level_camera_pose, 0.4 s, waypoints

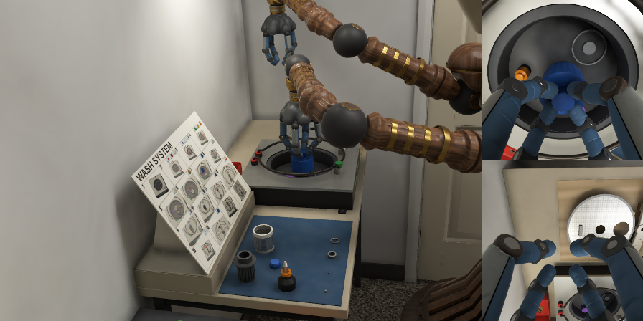R 106 511 1982, 0 100 0, 48 0 -88, 33, tips 0 -26 179, 27 0 179, 0 26 179, -27 0 179. L 133 709 1541, 0 100 0, 93 0 -37, 25, tips 0 22 179, 21 0 178, 0 -23 179, -24 0 179. Camera 1679, -4 43 90, 100 10 0
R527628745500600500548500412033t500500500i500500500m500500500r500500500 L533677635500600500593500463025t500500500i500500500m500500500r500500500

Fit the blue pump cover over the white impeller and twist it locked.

Ri501500500r499500500 L533680635500600500593500463010t500484491i480499488m498525486r522501488
